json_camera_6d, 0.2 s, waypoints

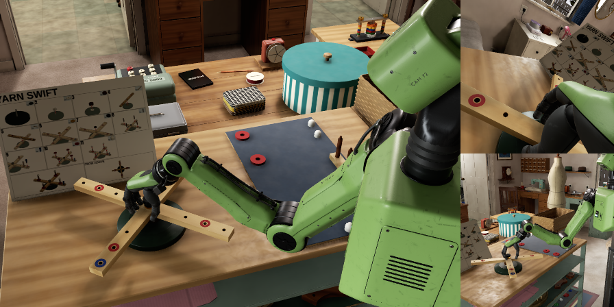R -215 145 1211, -5 83 56, -88 -30 38, 45, tips 17 18 124, 21 78 126, 4 78 125, -13 78 121. Base. Camera 947, 1 -80 -60
{"arm": {"position": [-0.215, 0.145, 1.211], "rotation": [-0.479, 0.471, -0.741, -0.877, -0.300, 0.376], "gripper": 0.045, "thumb": [0.017, 0.018, 0.124], "index": [0.021, 0.078, 0.126], "middle": [0.004, 0.078, 0.125], "ring": [-0.013, 0.078, 0.121]}, "base": [0.000, 0.000, 0.000]}

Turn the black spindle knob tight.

{"arm": {"position": [-0.204, 0.133, 1.229], "rotation": [-0.553, 0.438, -0.708, -0.831, -0.341, 0.439], "gripper": 0.046, "thumb": [0.015, 0.017, 0.124], "index": [0.021, 0.078, 0.126], "middle": [0.004, 0.078, 0.125], "ring": [-0.012, 0.077, 0.121]}, "base": [0.000, 0.000, 0.000]}
